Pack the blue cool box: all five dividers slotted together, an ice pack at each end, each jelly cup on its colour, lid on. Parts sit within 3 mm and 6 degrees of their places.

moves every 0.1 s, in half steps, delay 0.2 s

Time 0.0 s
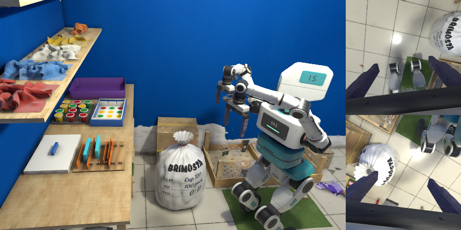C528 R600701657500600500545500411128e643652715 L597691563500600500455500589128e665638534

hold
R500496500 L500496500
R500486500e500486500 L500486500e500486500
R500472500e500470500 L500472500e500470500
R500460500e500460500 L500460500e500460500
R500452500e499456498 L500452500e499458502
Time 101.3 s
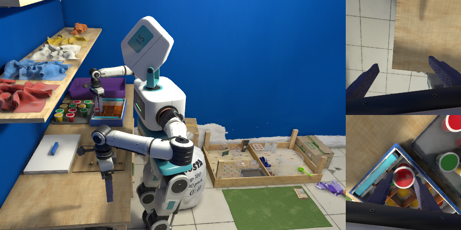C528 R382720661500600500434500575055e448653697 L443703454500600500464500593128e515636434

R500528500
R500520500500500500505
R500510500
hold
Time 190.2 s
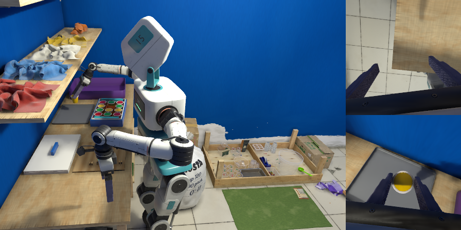C528 R336707690445580475458499591055e447659697 L443703454500600500464500593128e515636434

R606502505500476498500
R605500503498476498500
R608502504498478498500
R608502504500478500500e572528492
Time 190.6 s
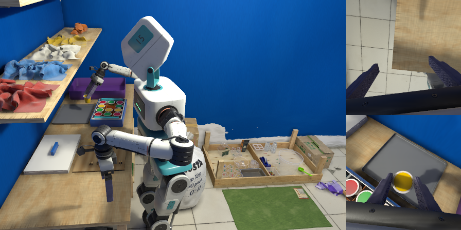C528 R359707691450580467444500583055e464667698 L443703454500600500464500593128e515636434

R608500504500478500500e567526489
R606500505498478498500e565516487
R601504504498478498500e560514484
R576516501500482498500e542512486
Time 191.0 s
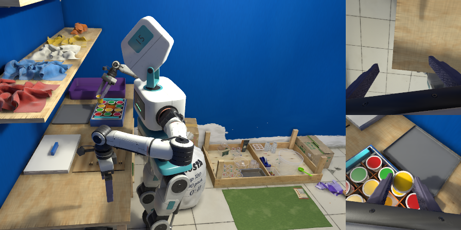C528 R382707692456580460432499573055e480673695 L443703454500600500464500593128e515637434

R547526500500486498500
R522520499
R508508500
R502500500500498500500
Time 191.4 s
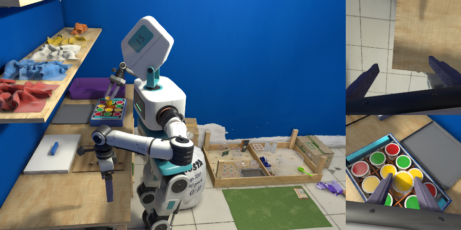C528 R394711692461580455425500566055e487675693 L443703454500600500464500593128e515636434

hold
hold
R498516502
R500532502
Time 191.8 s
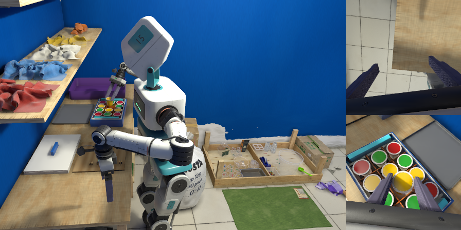C528 R394711692461580455424500565055e487675693 L443703454500600500464500593128e515636434

R500544502
R500548502
R500544500e503518493
R500538500e501518494
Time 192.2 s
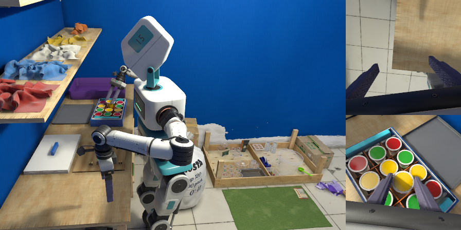C528 R394720693461580455424500565055e487677692 L443703454500600500464500593128e515636434

R500528500
R500520500500502500505
R500512500
hold
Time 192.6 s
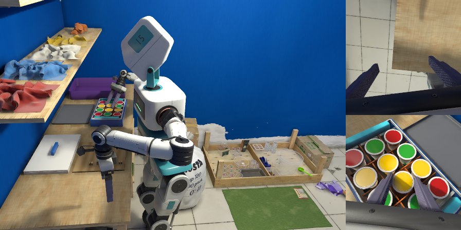C528 R394727693461580455425500566055e488680691 L443703454500600500464500593128e515636434

hold
hold
hold
R500490500
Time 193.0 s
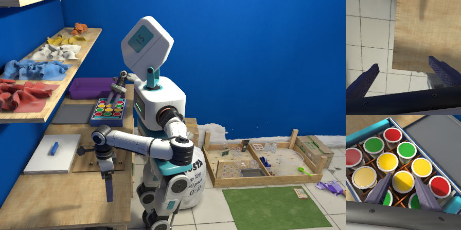C528 R394727693460580455425500566060e488680691 L443703454500600500464500593128e515636434

R500480500
R500470500
R499462496500498500500
R489460470503494497500e488486509
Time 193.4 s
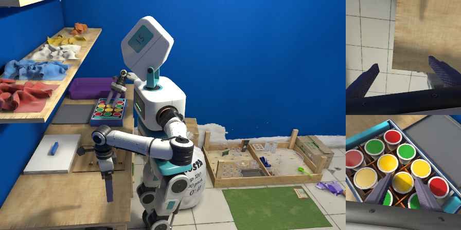C528 R394723693460580455425500566060e488678692 L443703454500600500464500593128e515636434

R479462441507490494500e478486511
R471478416509486494500e468484513
R465494401508484492497e458480516
R465502397510482492500e446480516
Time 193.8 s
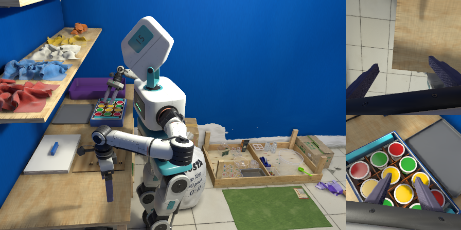C528 R390716681466583456420500561060e484675694 L443703454500600500464500593128e515636434

R463502398511482493500e438474516
R463500398511482493500e427472514
R463500398511482493497e416466511
R463500398511482495500e409462504
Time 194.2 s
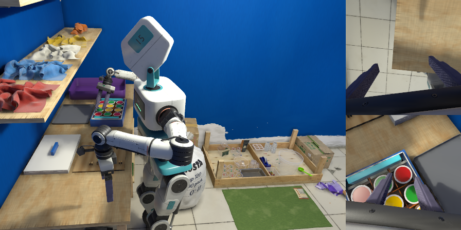C528 R381716659478589460413500549057e470669698 L443703454500600500464500593128e515636434

R463502398511482495497e399454496
R463502398511484495500e390448486
R463502398511484495497
R463500398512482497500
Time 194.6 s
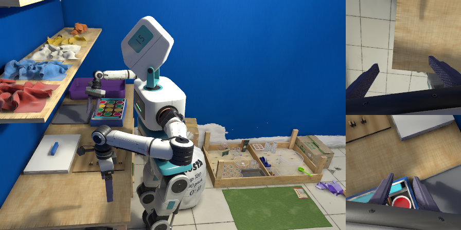C528 R373717636487593466407500537051e447659697 L443703454500600500464500593128e515637434

R463500400512482497497
R461500400512482497500e390448432
R461500400512482497497e393444415
R461498398512482499500e403454407
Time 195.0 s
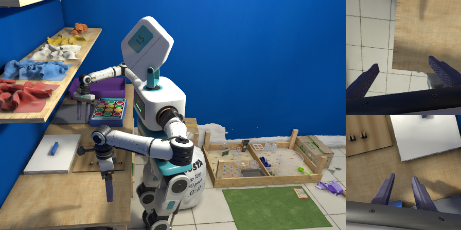C528 R365717614494596474403501524045e421647685 L443703454500600500464500593128e515636434

R461500398512482499500
R461500398512482499500
R459500401513482501500
R461498398513482501500
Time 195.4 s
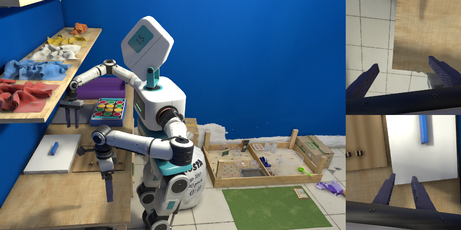C528 R356717592499599483401501511042e401639663 L443703454500600500464500593128e515636434

R461500398515482501500
R459504399513482501500
R460510404513482501500
R472524430511486502500
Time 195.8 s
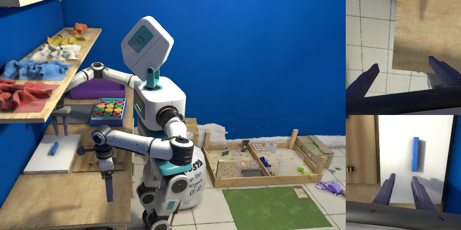C528 R347718570501600494400501497042e390639634 L443703454500600500464500593128e515636434

R484536458507490505500
R490528484503494503500
hold
hold
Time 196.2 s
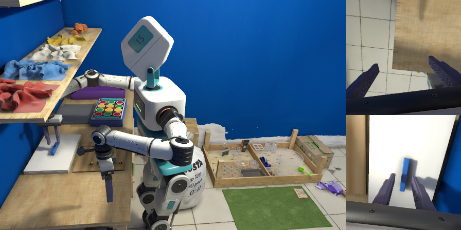C528 R343723559501600500401501489042e389643617 L443703454500600500464500593128e515636434

hold
hold
R500520500
R500540502
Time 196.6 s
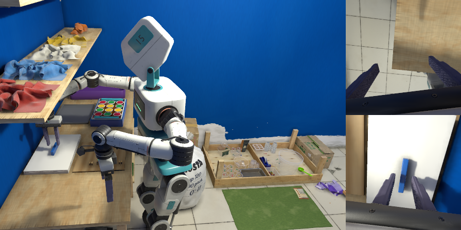C528 R342723559500600500401500489042e389643617 L443703454500600500464500593128e515636434

R500550502
R500546500
R500528500e501504494
Re502494498
